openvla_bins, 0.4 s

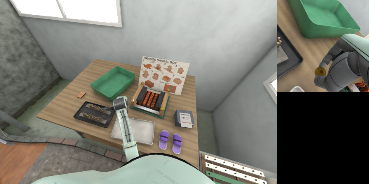R -137 133 899, 0 66 75, -9 -75 66, 10, tips 19 35 148, 21 76 150, 8 52 78, -13 50 70. Base. Head 28 48. Camera 813, 0 -67 -74

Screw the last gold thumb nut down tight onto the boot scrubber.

154 80 94 128 91 87 0 128 128 128 128 128 128 128 129 127 128 129 127 128 128 128 128 128
